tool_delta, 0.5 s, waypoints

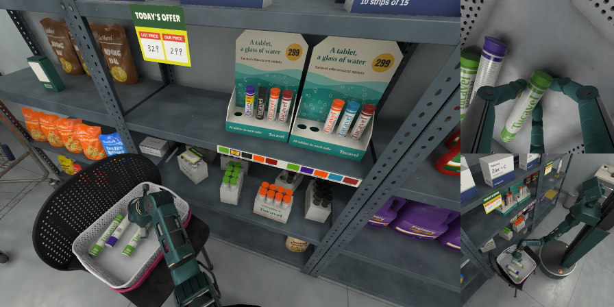R -319 720 383, -20 98 8, 92 21 -33, 42, tips 0 -27 155, 25 14 154, -28 16 153. Base. Head 9 43. Camera 851, 0 68 74, 100 0 0

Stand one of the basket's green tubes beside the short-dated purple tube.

R500501501500500500482t500515499i486491496m506497501
